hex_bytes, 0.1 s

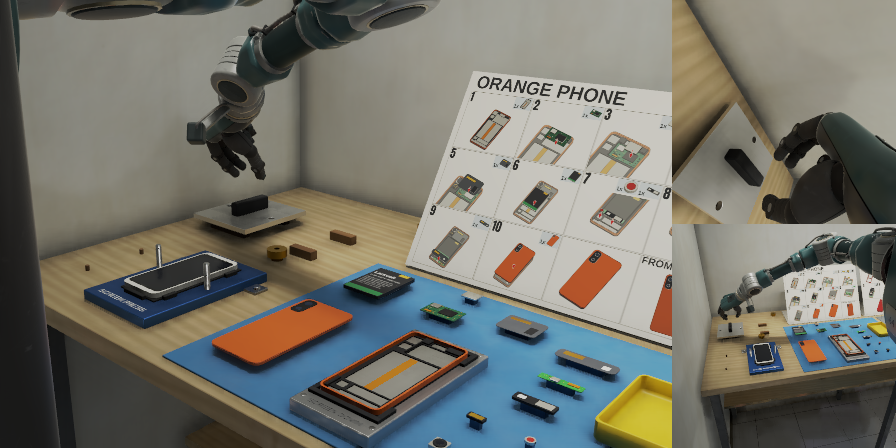R -137 307 1197, 37 83 41, -74 0 67, 36, tips 15 21 125, 24 72 125, 6 72 125, -10 40 66, -22 39 60. Base. Camera 409, 0 31 95, 100 -1 0

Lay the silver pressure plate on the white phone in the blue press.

7F981A8217F97EC7E39EB800800800800800800800800800800800800800800800800800800
